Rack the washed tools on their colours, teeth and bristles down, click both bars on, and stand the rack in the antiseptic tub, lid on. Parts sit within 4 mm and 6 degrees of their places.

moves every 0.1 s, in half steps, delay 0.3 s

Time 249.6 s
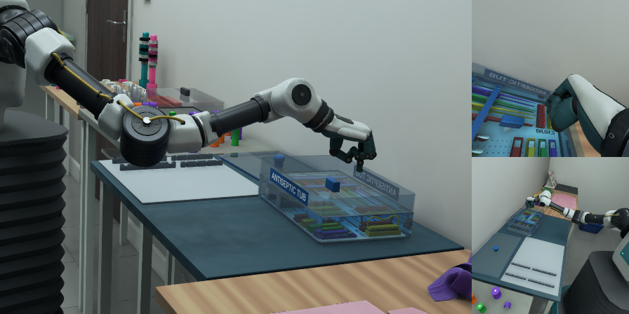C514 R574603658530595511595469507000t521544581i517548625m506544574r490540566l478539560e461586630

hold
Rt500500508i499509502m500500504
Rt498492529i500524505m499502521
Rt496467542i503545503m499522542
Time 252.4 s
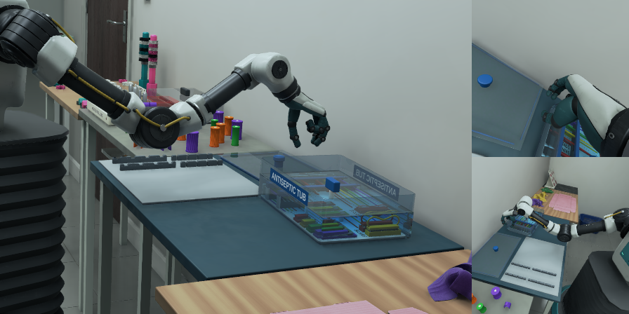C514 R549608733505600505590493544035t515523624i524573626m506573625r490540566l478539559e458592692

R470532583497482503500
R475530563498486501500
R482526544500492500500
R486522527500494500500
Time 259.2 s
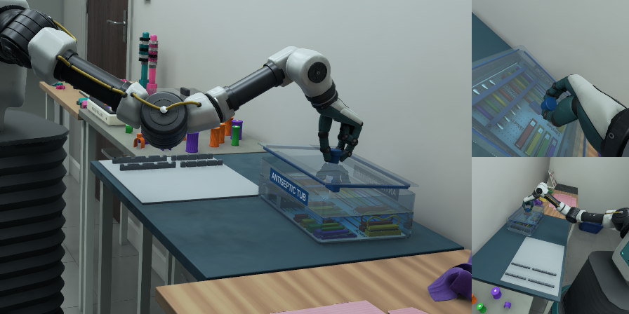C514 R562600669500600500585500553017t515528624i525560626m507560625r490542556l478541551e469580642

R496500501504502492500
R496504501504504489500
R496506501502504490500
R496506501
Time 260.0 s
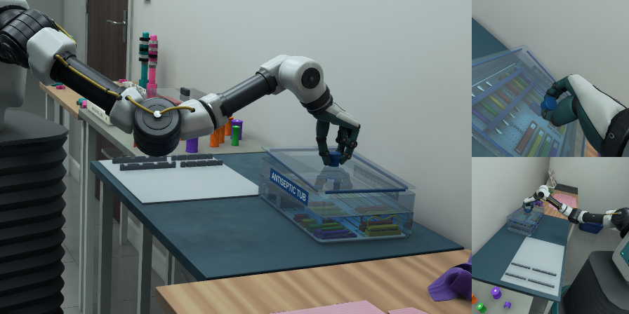C514 R562603669507600502586493551017t517528624i524560625m507560625r490543556l478541551e465583637

R496508501
R494510499
R494512499
hold
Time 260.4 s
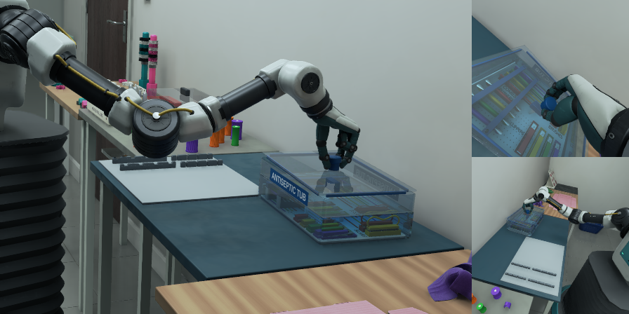C514 R562605670508600502585492551017t516528624i524560626m506560625r490543556l478541551e465584637

hold
R498506501
R498500501
R497494500m500496499
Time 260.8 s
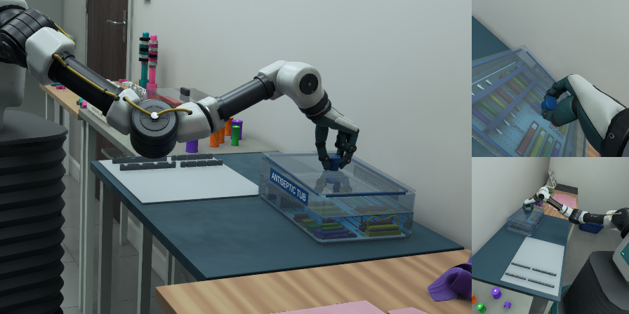C514 R562605669508600502585492551017t516528624i524560626m506560625r490543556l478541551e465584636

R497490500
R494488499500498500500
R496486501
R494488499500496497500
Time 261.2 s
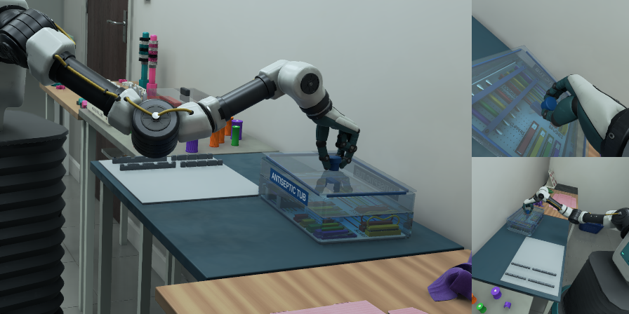C514 R562605669507600502586493551017t516528624i524561626m507560625r490543556l478541551e465584637

R496490501
R496492498499496498500
R497492500
R497494500500498500500
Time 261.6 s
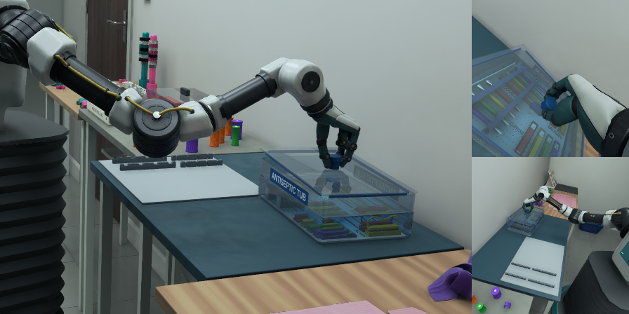C514 R562604670507600502585492552017t516528624i524561626m507560625r490543556l478541551e465583636

hold
hold
hold
hold
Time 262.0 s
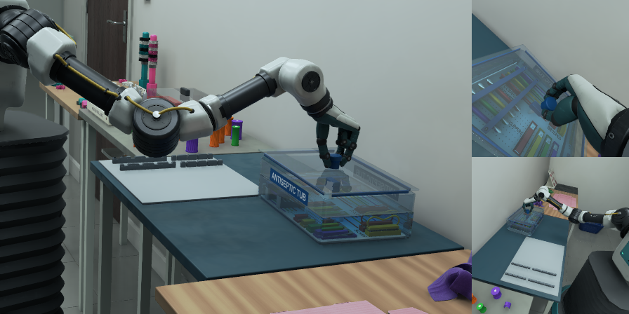C514 R562604669508600502584492554017t515528624i524561626m507560626r490543556l478541551e465583636

hold
hold
hold
R496494501499500498500
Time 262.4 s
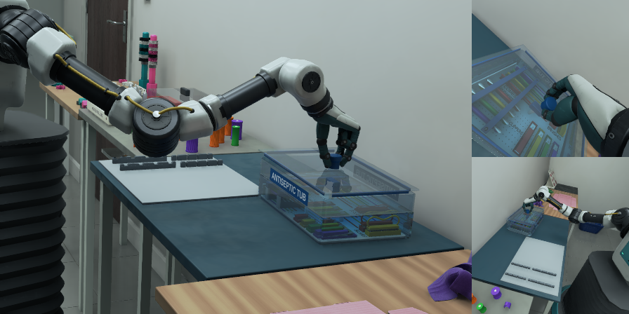C514 R562603669508600502584492554017t515528624i524561626m507560626r490543556l478541551e465583636

hold
R496496501497500497500
R496496501497502497500
R496498501
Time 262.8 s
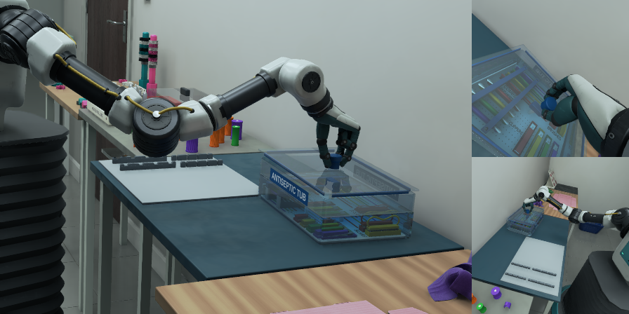C514 R562603669508600502584492554017t515528624i524561626m507560626r490543556l478541551e465583636

R496500501
R496504501
R496506501
R497506500
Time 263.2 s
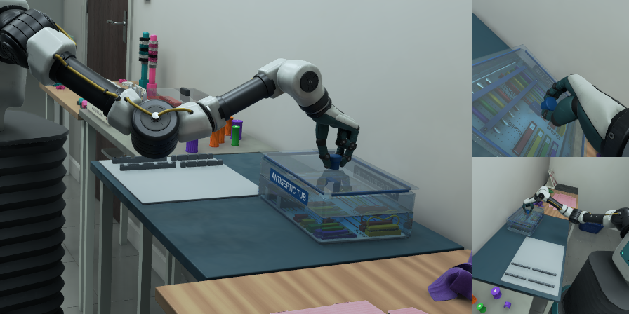C514 R562604670510600501584492554017t515528624i524561626m507560626r490543556l478541551e465584636

R497506500499500498500
hold
hold
Rt501509497i499494498m499496498
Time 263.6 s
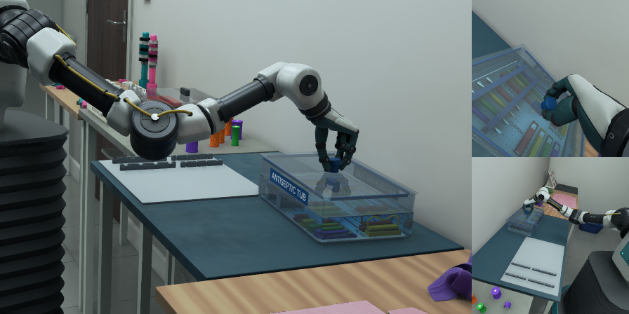C514 R562606670510600501584492554017t515528624i524561626m507560625r490543556l478541551e464585636

R496496501t500503499i500498499m500499499
R497494500t500499500i500501500m500501500
R497490500t500497500i500503500m501503500
R496482498t500495500i500505500m500505500
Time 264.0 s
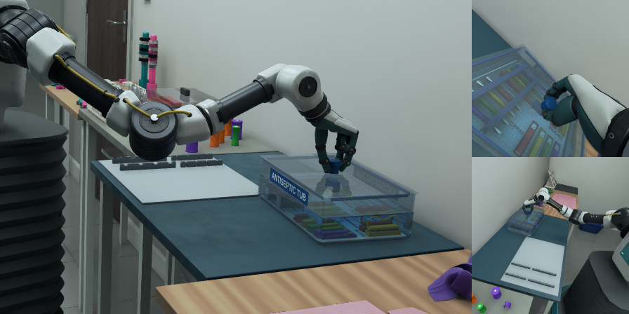C514 R562606670510599500584491554017t515528624i524561626m506560625r490543556l478541551e464585636

R494470499t500490500i500513500m500513500r500498504l500499502
R490450501t500493500i500513499m500513499r500499504l501498505
R484434503t500499500i499508499m500508499r500498507l500499504
R471418503i499500500m500501500
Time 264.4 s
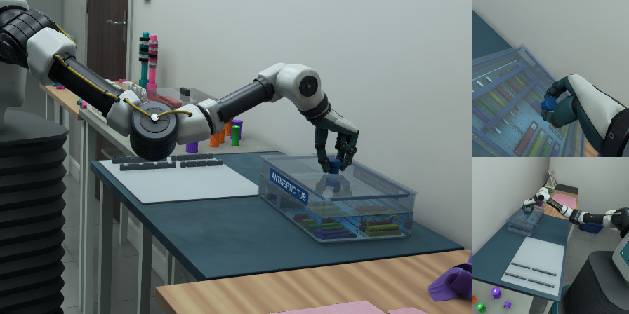C514 R562606670510600500584492554024t515525624i524564626m507564626r490543556l478541551e464585636

R459410503m500498500r500501503l500500502
R456412503m500497500r500500502
R459422503i500499500r500500502l501500502
R467438504
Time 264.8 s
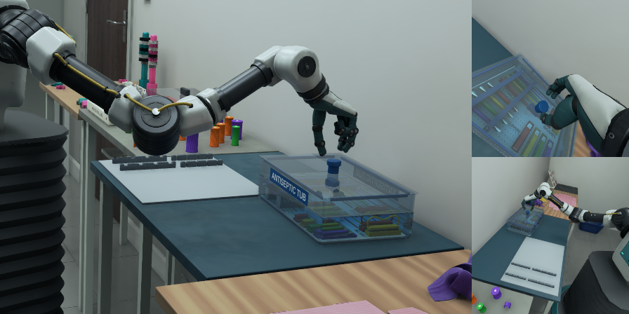C514 R559592670510599500584491554040t515520624i524575625m507575625r490540563l478540556e465579632

R474450503r500500501l500500502
R481464503
R486474502l500499501
R490486501
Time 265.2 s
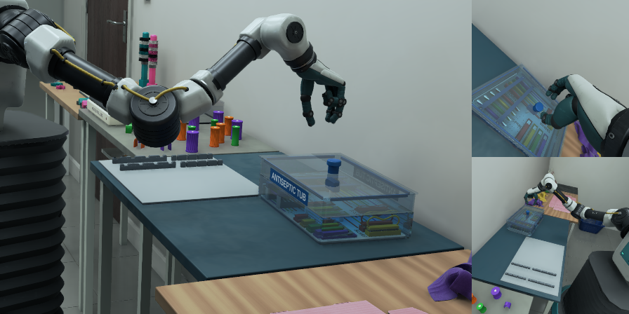C514 R552578671510599500584491554037t515521624i524573625m507573625r490541565l479540558e466575628

hold
Rl501500500
hold
hold
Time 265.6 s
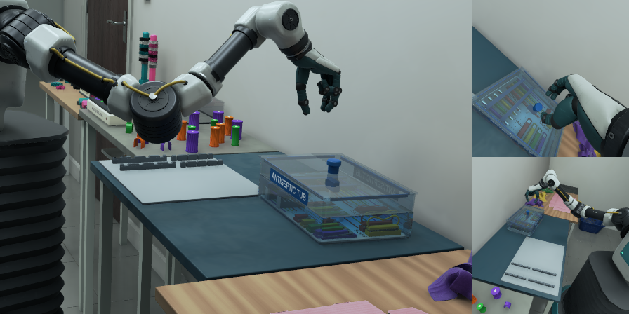C514 R550574671510599500584491554037t515521624i524573625m507573625r490541566l478539559e466573627

hold
hold
hold
hold
